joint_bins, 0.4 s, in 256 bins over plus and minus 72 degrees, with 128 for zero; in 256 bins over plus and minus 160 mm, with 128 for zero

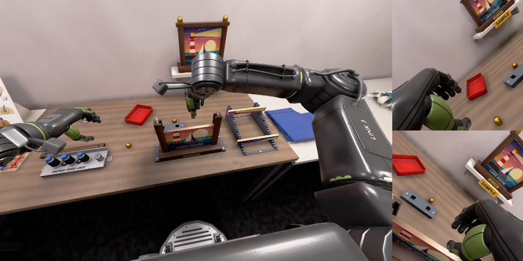R joints 98 31 -82 115 61 -92 78, 476 -54 241, 6 -1 -100, 100 7 6, 21, tips 15 28 125, 21 65 126, 4 64 125, -13 65 122, -28 66 109. L joints 86 89 -83 134 50 -42 49, 458 292 223, 41 -10 -91, -88 21 -42, 49, tips 14 -15 124, 20 -78 126, 4 -79 125, -12 -79 122, -28 -81 109. Torso joints 435. Base. Camera 101 -10 553, 66 -11 -74, -15 -99 0

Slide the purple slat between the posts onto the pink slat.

129 150 132 130 125 138 112 53 128 129 128 128 128 128 128 128 128 128 128 128 128 128 128 128 128 128 128 128 128 128 129 128 128 128 128 128 128 128 128 128 128 128 128 128 128 128 128 128 128 128
